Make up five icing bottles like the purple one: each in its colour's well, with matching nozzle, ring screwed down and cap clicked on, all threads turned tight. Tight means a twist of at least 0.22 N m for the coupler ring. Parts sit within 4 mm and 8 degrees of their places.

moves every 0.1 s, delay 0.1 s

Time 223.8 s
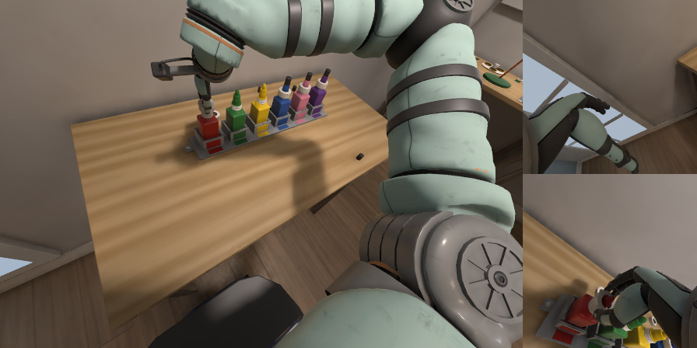C555 R478570342500600500469500595029t513519604i518560605m503560605e560517327 L377531241500600500577500436080t513510603i518411604m503410605e391519158

R501501500
hold
Rt501517495
R501500500500504499500
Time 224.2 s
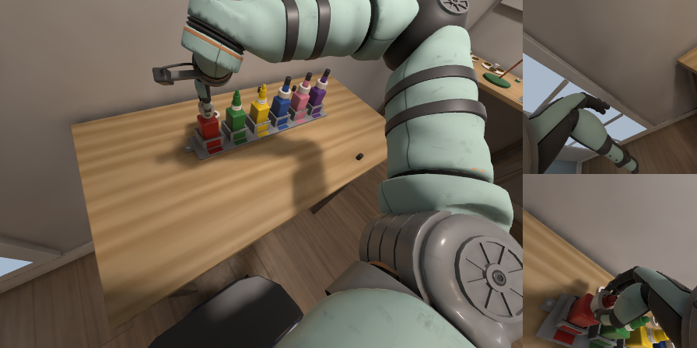C555 R478570342499600500469500595029t513519604i518560605m503560605e560517328 L377531241500600500577500436080t513510603i518411604m503410605e391519158

R501500500499523499500
R501501500499544500500
R501501500500553500500
R502500500501555499500
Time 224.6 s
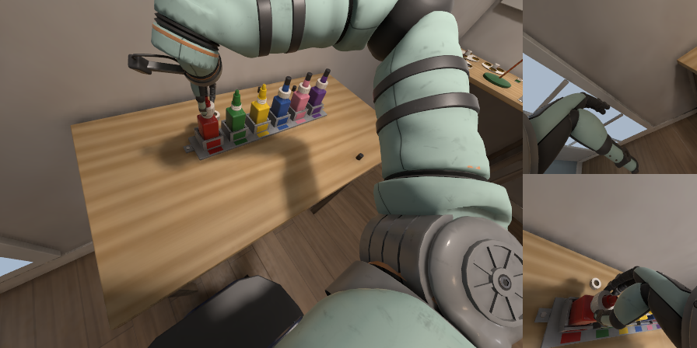C555 R478570342499600499523501597029t512519604i518560605m503560605e547513327 L377531241500600500577500436080t513510603i518411604m503410605e391519158

R502500500500556499500
R502501499500555500500
R502501499500555500500
R502501499500555499500e468502490
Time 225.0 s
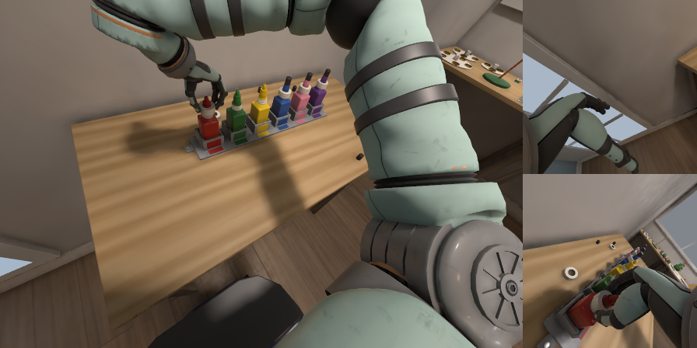C555 R478571342500600500588501548029t512518604i519560605m503560605e530512324 L377531241500600500577500436080t513510603i518411604m503410605e391519158

R502501499500555499500e471502489
R502500499500555500500e478505493
R502500499500555500500
R502500499500555500500
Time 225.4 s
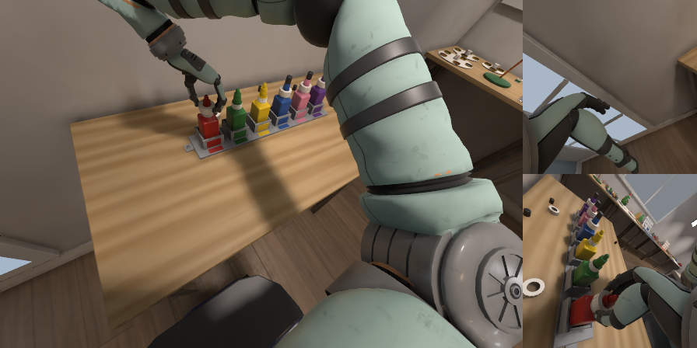C555 R479570342500600500594500467029t512518604i519560605m503560605e522513321 L377530240500600500577500436080t513510603i518411604m503410605e391519158

R501500499500555501500
R501501499500555501500
R502501498500555500500e528540521
R502501499499555500500
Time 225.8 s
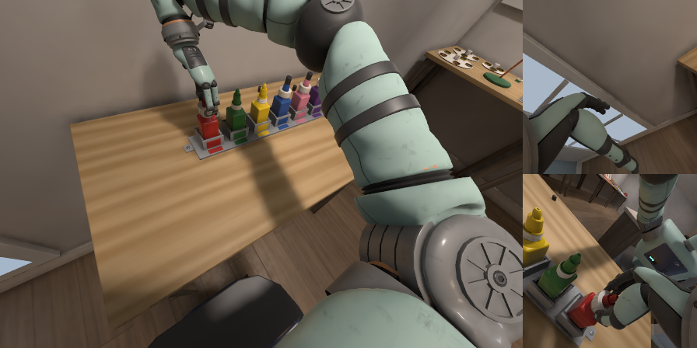C555 R478571342500600501539501408029t512518604i519560605m503560605e530526328 L377531240500600500577500436080t513510603i518411604m503410605e391519158

R502501500499555501500
R501501500500555501500
R501500499500556501500
R501500500499556501500
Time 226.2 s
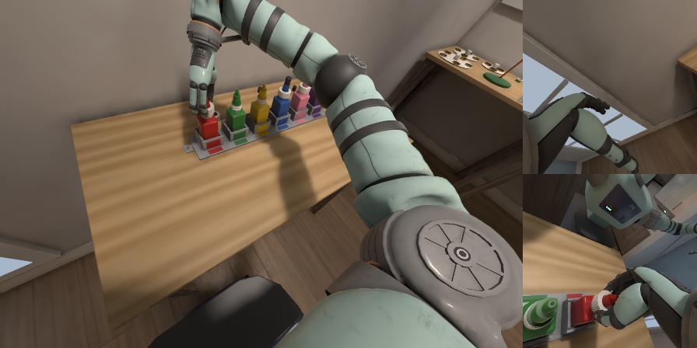C555 R478571342501600501469501405029t512518604i519560605m503560605e543541333 L377531240500600500577500436080t513510603i518411604m503410605e391519158

R501500500499555501500t503518496e535536498
R501500500499555501500
R501500500500555501500
R501500500500555501500
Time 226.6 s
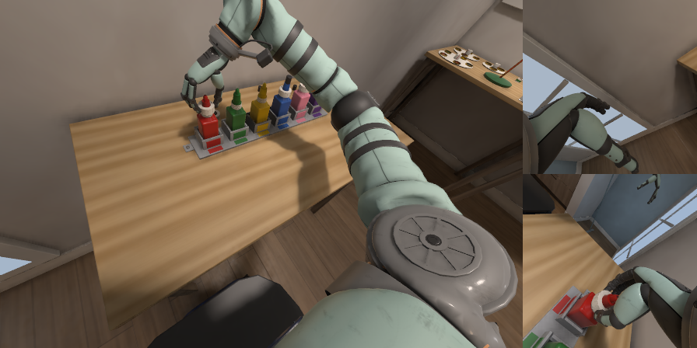C555 R479570341501600500405501469029t513518604i519560605m503560605e563556331 L377530240500600500577500436080t513510603i518411604m503410605e391519158

R501500500500555501500e514510495
R501500500500551501500
R501500500500532501500
R501500500500512501500
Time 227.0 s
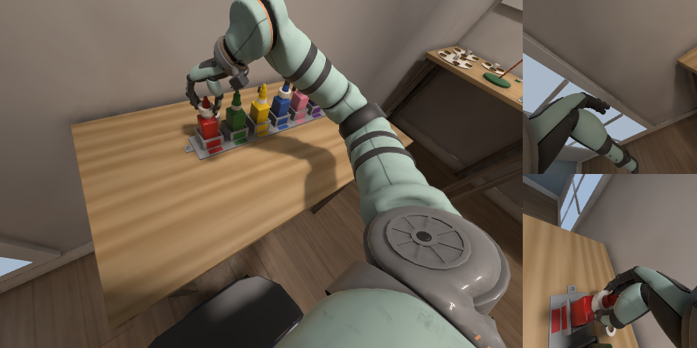C555 R478571342500600500407500536029t513518604i519560605m503560605e567559330 L377531241500600500577500436080t513510603i518411604m503410605e391519158

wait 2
Rt502514497i499490498m500497499
Rt501505499i499497499m500499499
Rt500499500i500501500m500501500
Rt500499500i500501500m500501500
R501499500t500498500i500502500m500502500
Rt500498500i500502500m500503500
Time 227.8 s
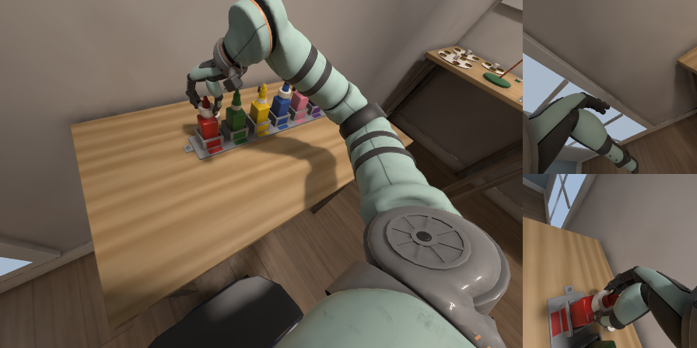C555 R478571342500600500408500539032t513517604i519562605m503561605e567559330 L377531241500600500577500436080t513510603i518411604m503410605e391519158

Rt500497500i500503500m500503500
hold
R501498499500496500500t500497500i500503500m500503500
R501499500500478500500t500495500i499505500m500505500
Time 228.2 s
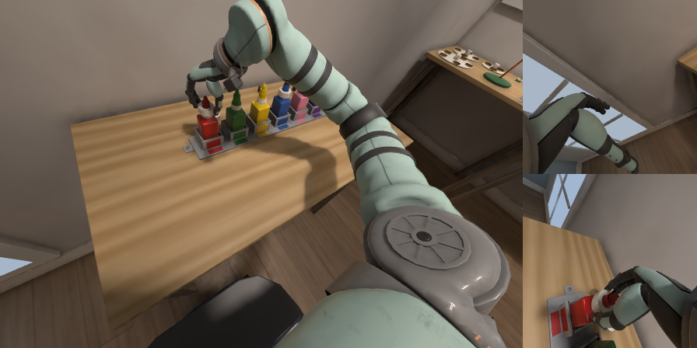C555 R478571342500600500407500538038t512514604i519565605m503564605e567559330 L377531240500600500577500436080t513510603i518411604m503410605e391519158

R501499500500459500500
R501499500500450500500
R501499500500449500500
R500498500500448500500
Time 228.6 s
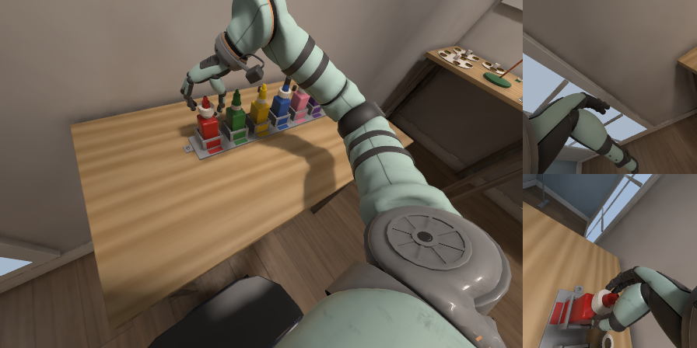C555 R478571342501600500403501477047t512510604i518569605m503569605e563556331 L377530240500600500577500436080t513510603i518411604m503410605e391519158

R500498499501448501500
R501498499501449501500
R501498499500448500500
R501498499501448500500
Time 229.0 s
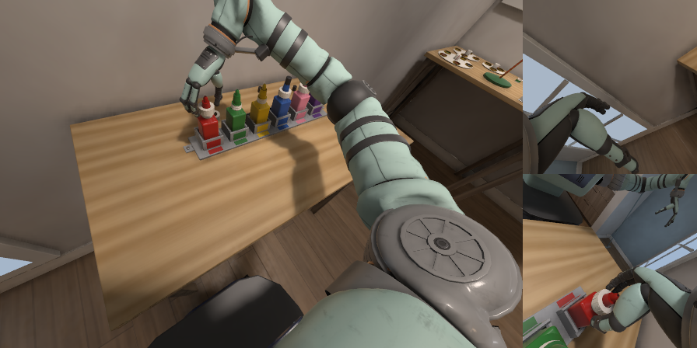C555 R479571342500600499448500415047t512509604i518569605m503569605e549545333 L377531240500600500577500436080t513510603i518411604m503410605e391519157

R500499499501449500500
R500499499501448500500
R501498499501448500500
R501498499501448500500e460459479
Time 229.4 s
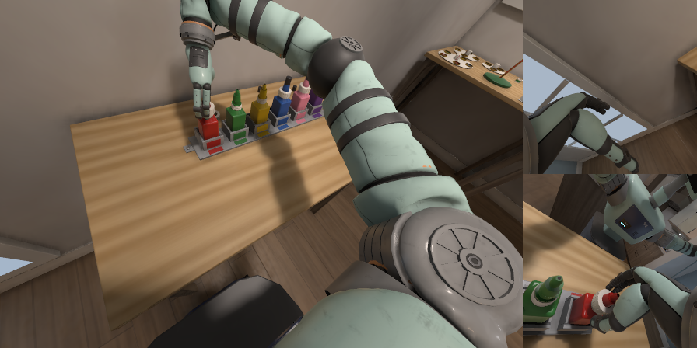C555 R478571342500600499523499403047t512509604i518569605m503569605e531528329 L377531240500600500577500436080t513510603i518411604m503410605e391519157

R502499499501448500500
R502499499501448500500e472468478
R502499499501448500500
R503499499501448500500
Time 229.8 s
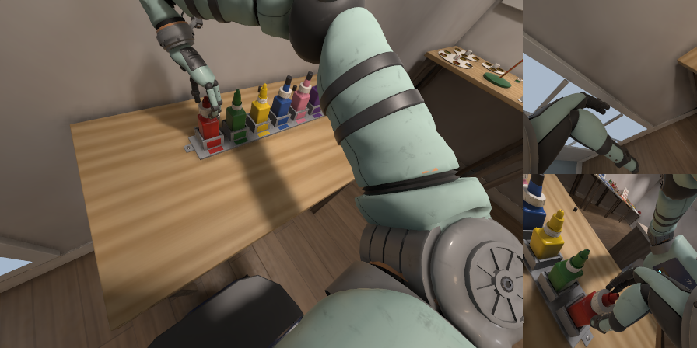C555 R478571342500600500585500447047t512509604i518569605m503569605e521513320 L377530240500600500577500436080t513510603i518411604m503410605e391519158

R503499499501448500500
R502499500500448500500
R501499500500448500500
R501499499501449500500
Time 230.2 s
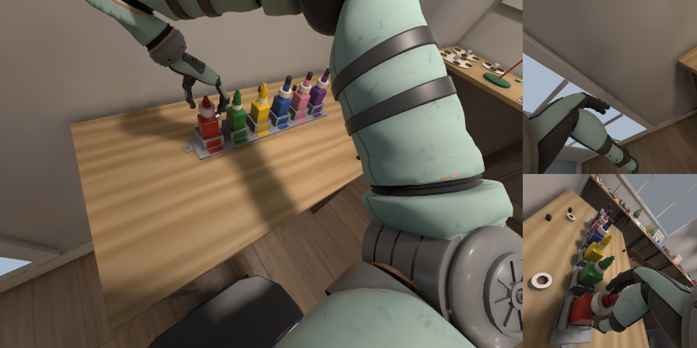C555 R479571342500600499599500514047t512509604i518569605m503569605e523507318 L377530240500600500577500436080t513510603i518411604m503410605e391519158

R502498499500449500500
R502498499500449500500
R501498499500449501500
R501499499500450501500
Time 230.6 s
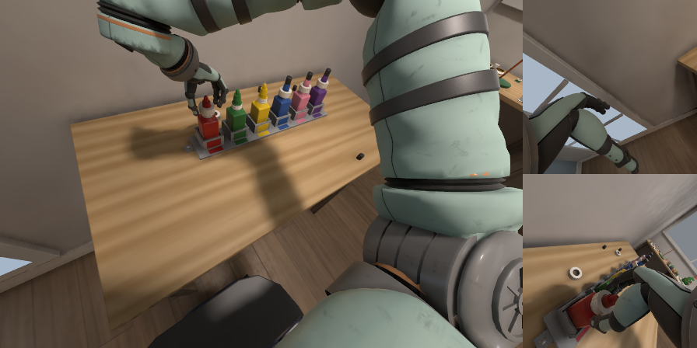C555 R479571342500600500551500586047t512509604i518569605m503569605e539501319 L377530240500600500577500436080t513510603i518411604m503410605e391519158

R502499500500450500500
R502499500499449500500
R502499500499449501500t500503500i500497500m500497500
R502498500499450501500t500505500i500498500m501499500
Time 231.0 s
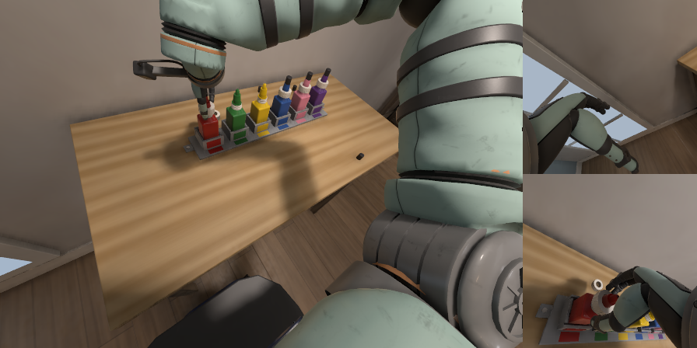C555 R479571341501600500484500599047t512509604i518569605m503569605e554503321 L377530240500600500577500436080t513510603i518411604m503410605e391519158

R502499500499450501500t501511500i500494500m501497500
R502499501499449501500t500503500i500498500m500499500
R501498502500453501500t500498500
R501498502500472501500i500501500
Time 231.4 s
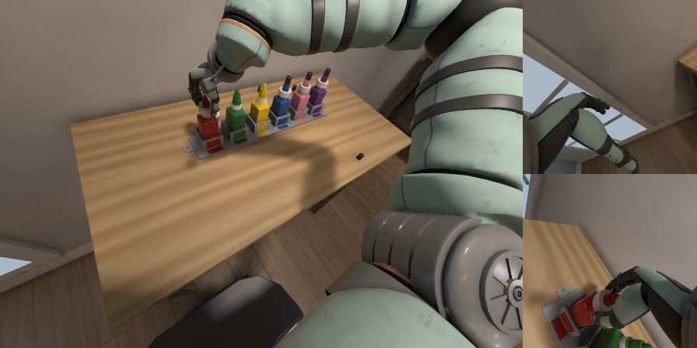C555 R479571341501600500419501558036t513517604i518565605m504566605e570510322 L377530240500600500577500436080t513510603i518411604m503410605e391519158

R501498501499491501500t500497500
hold
R500499499t500503500i500497500m500497500
R500499499500500500500t500509500i500495500m500492500
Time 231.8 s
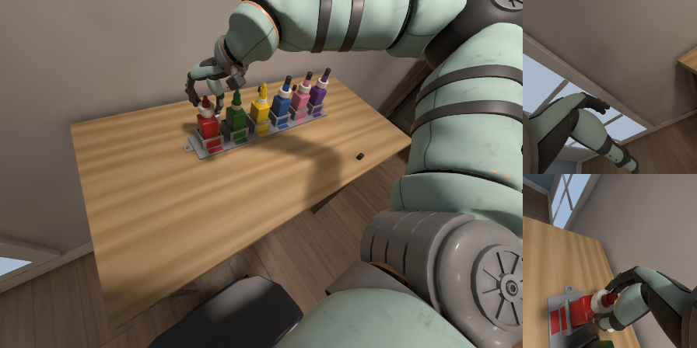C555 R479570342500600500407500536041t513513604i518566605m503566605e573513323 L377530240500600500577500436080t513510603i518411604m503410605e391519158

Rt500510500i500495500m500490500
Rt500504500i500495500m500495500
Ri500498500m500500499
Rt501509498i500493499m500498499
Rt502517495i500489497m500495498
Rt502519495i500488497
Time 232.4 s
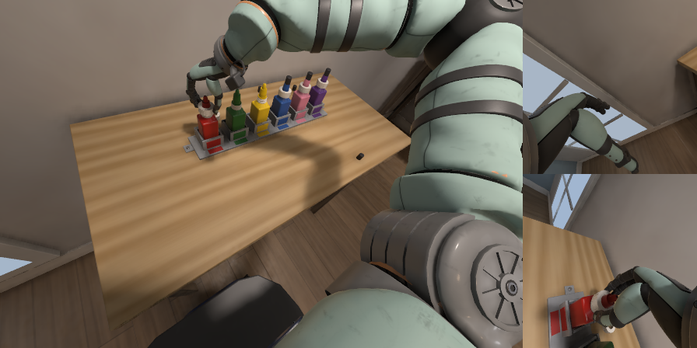C555 R478571342500600500407500536029t513519604i518561606m503560605e573513323 L377530240500600500577500436080t513510603i518411604m503410605e391519158

R501499499500504500500t502519495i499487497m501493498
R501499499500522500500
R501499499500541499500t502519495
R501499499500550500500
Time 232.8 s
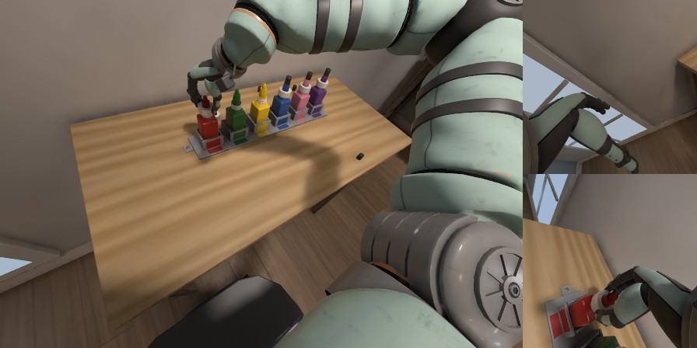C555 R479571342501600500423501564028t512519604i518561605m504560605e569510322 L377530240500600500577500436080t513510603i518411604m503410605e391519158

R501499499500552500500
R501499499500552500500e455483498
R501499499501552500500
R501499499501552499500
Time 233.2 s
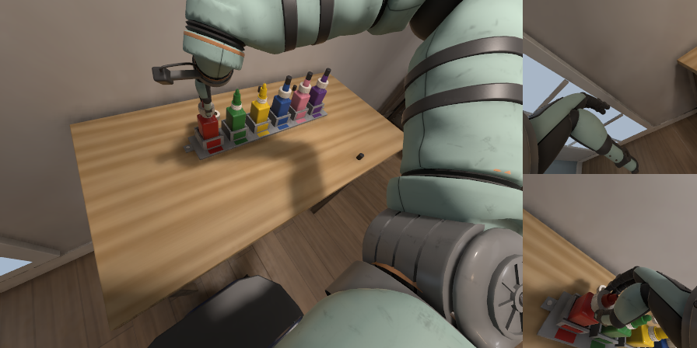C555 R479571342499600499490500600028t512519604i518561605m504559605e553503322 L377530240500600500577500436080t513510603i518411604m503410605e391519158

R501499500500553499500
R501499500500553500500
R501499499500552499500
R501499499500552499500
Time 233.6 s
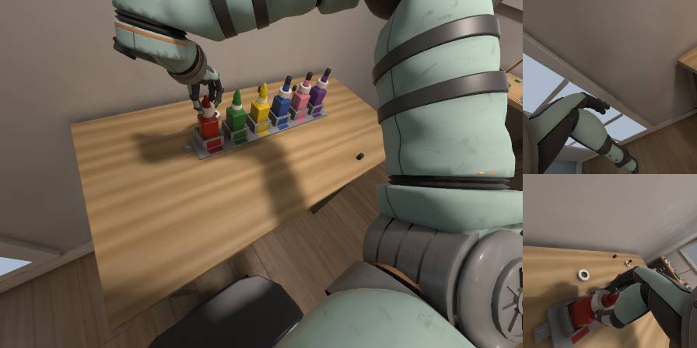C555 R479571342500600500564501576028t512519604i518560605m504559605e534502319 L377531240500600500577500436080t513510603i518411604m503410605e391519158

R501499500500552500500
R502499499500551500500
R502499499500551500500
R501499500500551500500
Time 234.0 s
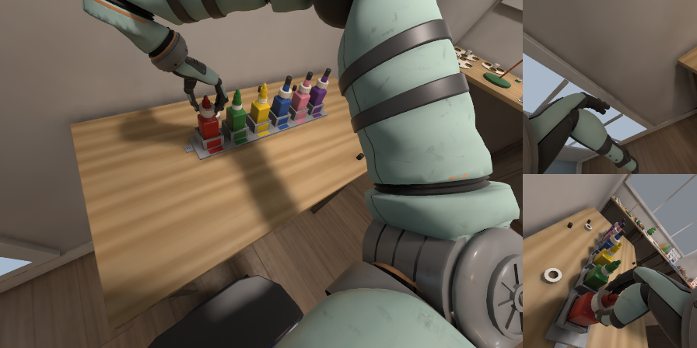C555 R479571341500600500600500507028t512519604i518560605m504559605e523507318 L377530240500600500577500436080t513510603i518411604m503410605e391519158

R501499500500550500500
R502499499500550500500
R502499499500551500500
R502499500500551500500t504519495
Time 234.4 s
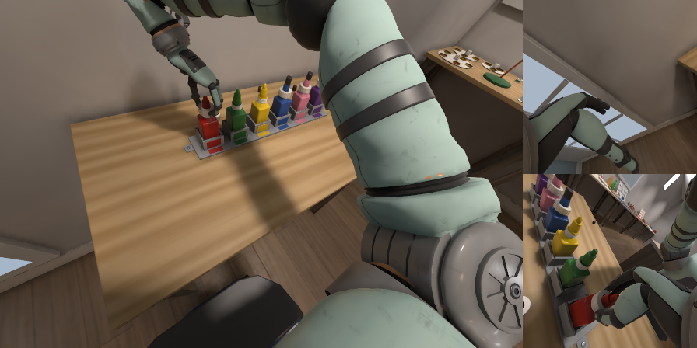C555 R478571341500600500576500435028t512519604i518561605m504560605e522515321 L377530240500600500577500436080t513510603i518411604m503410605e391519158

R503500500500551500500e525528520
R503500499500551500500
R503499500500551500500
R502499500500551501500
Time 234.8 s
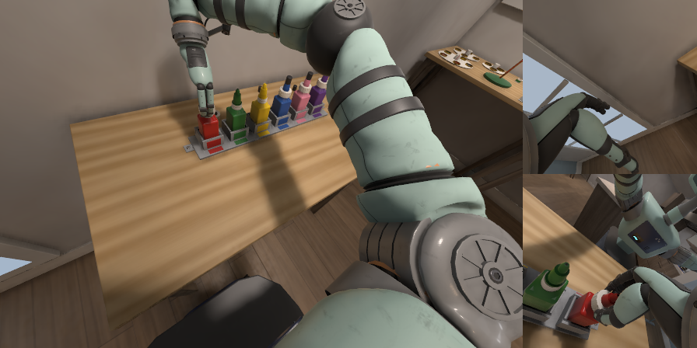C555 R479571342501600500508500400028t513519604i518561605m504559605e537526329 L377530240500600500577500436080t513510603i518411604m503410605e391519157

R502500499501552501500
R502499499500552501500
R502499499500552501500
R501499499500552501500
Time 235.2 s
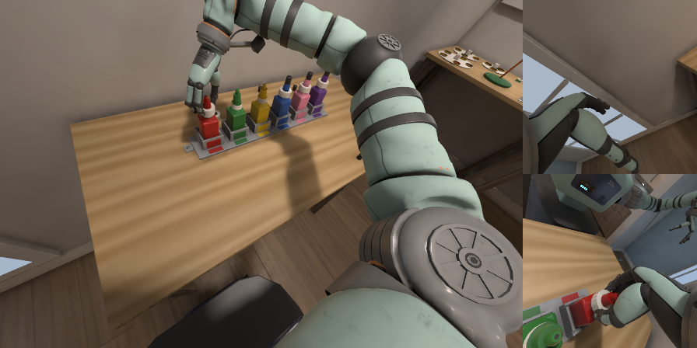C555 R479571342501600500434501424028t513519604i518561605m504559605e558533332 L377530240500600500577500436080t513510603i518411604m503410605e391519157

R501499499501551501500
R501499499501551501500
R501499498501548501500
R501499498501532501500
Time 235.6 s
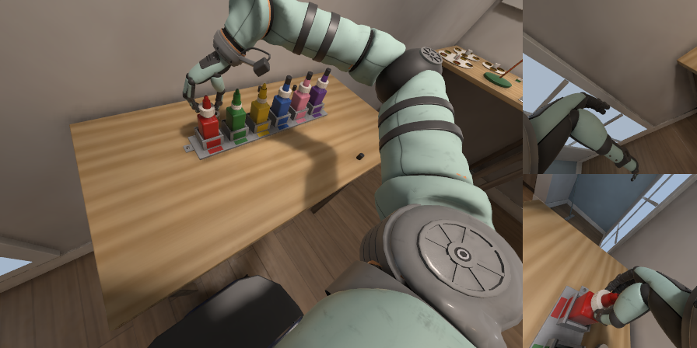C555 R479571342501600499401501483028t513519604i518561605m504559605e570532329 L377530240500600500577500436080t513510603i518411604m503410605e391519158

R500499498501516501500
R500499499500509501500
R501498499500507500500
R501498499501507500500
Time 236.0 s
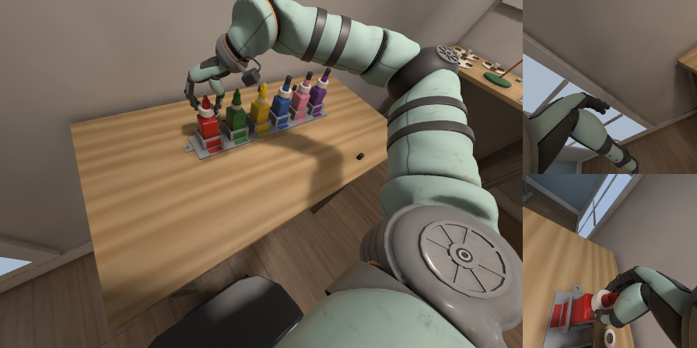C555 R479571342500600499401500511028t513519604i518561605m504559605e574530327 L377530240500600500577500436080t513510603i518411604m503410605e391519158

R501498499501507500500
R498499496501505499500e495508503
R494499492502503498500e488538509
R500499498500507500500e487568509
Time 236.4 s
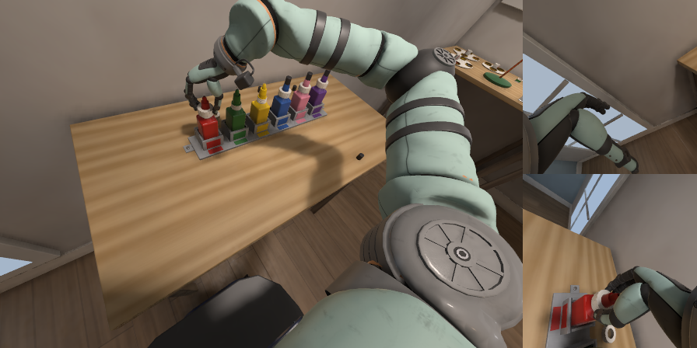C555 R477572341502600502402501519028t512518604i517560605m504559605e572537329 L377531240500600500577500436080t513510603i518411604m503410605e391519158

R505499504498511502500e491558504
R504499503499511502500e496528500
R501498499501508500500e494516500
R501498498501507500500e489521500
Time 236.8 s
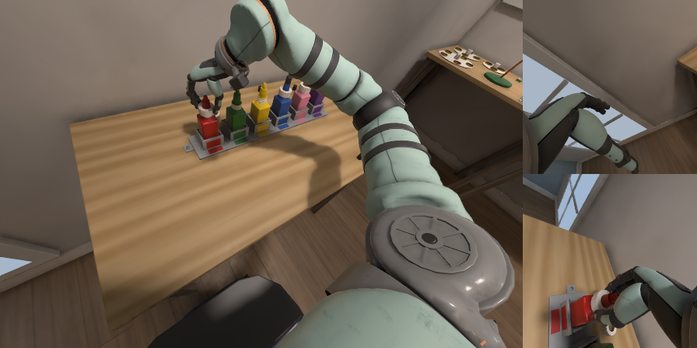C555 R479571341500600500405500532028t513518604i518560605m504559605e571551330 L377530240500600500577500436080t513510603i518411604m503410605e391519157

R501499499500506500500e489521500
Rm500495499
hold
hold
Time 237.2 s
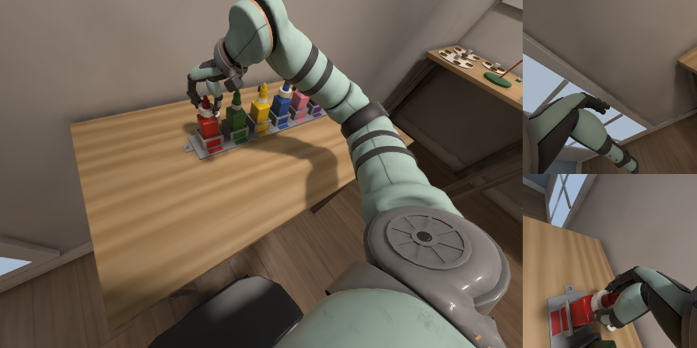C555 R479571341500600500407500538028t513519604i518560606m503559605e567558330 L377530240500600500577500436080t513510603i518411604m503410605e391519158

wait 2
Rt501511497i500493498m500497499
Rt500501500i500499500m500499500
Rt500499500i500501500m500501500
Rt500499500i500501500m500502500
Rt500498500i500502500m500502500
Rt500498500i500502500m500503500
Rt500496500i500504500m500504500
Rt500497500i500503500
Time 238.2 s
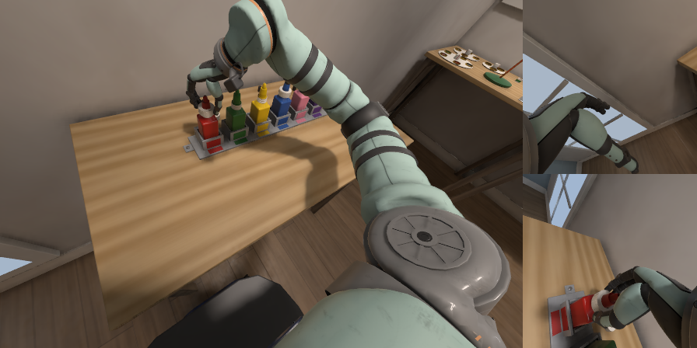C555 R479571341500600500407500538036t513515605i518564606m503563605e567558330 L377530240500600500577500436080t513510603i518411604m503410605e391519158

hold
Ri500500499
R501498499500491500500t500496500i500503500m500504500
R502498500500470500500
R501499500500454500500t500497500
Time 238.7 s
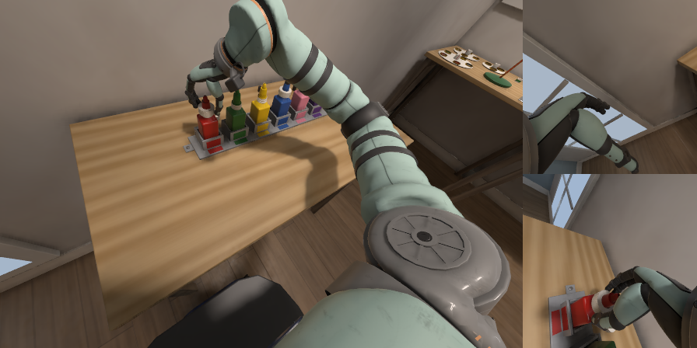C555 R479571341500600500404501526043t513511605i518567605m503567605e567558330 L377530240500600500577500436080t513510603i518411604m503410605e391519158

R501499500500449500500
R501499500500449500500
R501498500500449500500
R500498499500448501500
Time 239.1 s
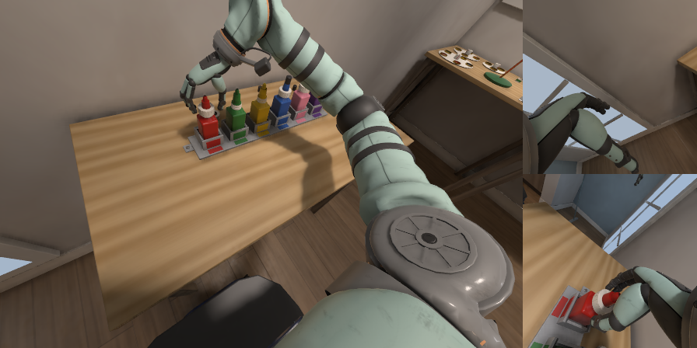C555 R479572342501600499412501452046t513510605i518569606m503569605e559553332 L377530240500600500577500436080t513510603i518411604m503410605e391519158

R500498499501448501500
R500498499501448500500
R501498499501449500500
R501498499501449500500
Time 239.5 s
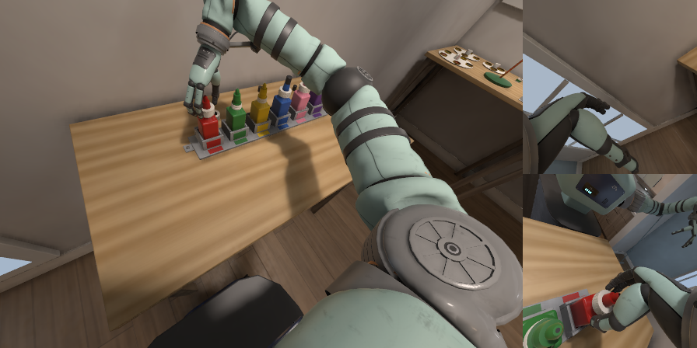C555 R479571342500600499473500404047t513509605i518569606m503569605e543539332 L377530240500600500577500436080t513510603i518411604m503410605e391519157

R501499499501448500500
R500499499500448500500
R500499499500448500500e460460477
R502498499501448501500
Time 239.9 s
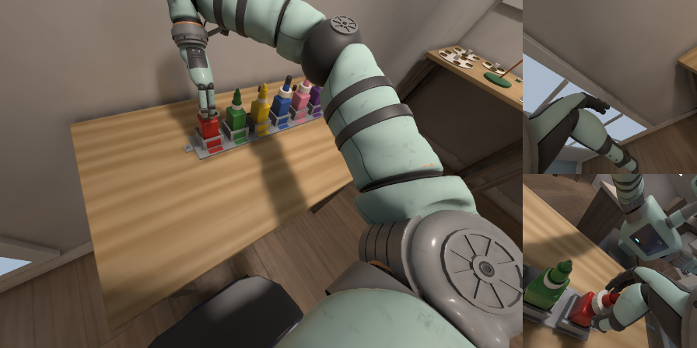C555 R478571342500600499549499413047t513509605i518569606m503569605e526522325 L377530240500600500577500436080t513510603i518411604m503410605e391519157

R503498499501448500500
R503499499501448500500
R502500499501448500500
R501500500501448500500
